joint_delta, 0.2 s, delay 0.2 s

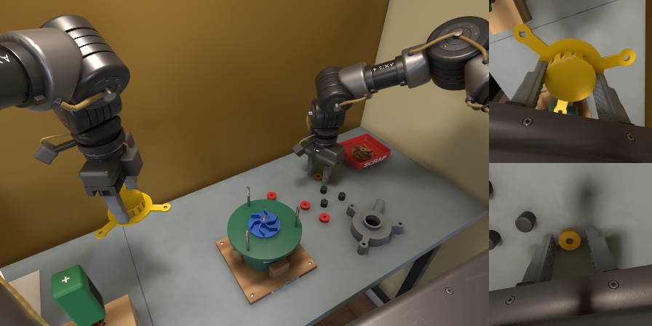R joints 106 18 -128 83 -60 19 -136, 599 -210 815, 0 0 -100, 93 37 0, 38. L joints 136 30 -130 103 -68 35 40, 517 282 1020, 0 0 -100, 90 -43 0, 55. Torso joints 626. Camera 70 231 1432, 71 -29 -65, -41 -91 -4

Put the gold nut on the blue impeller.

R500500500501500499501462 L500500500500500500500490
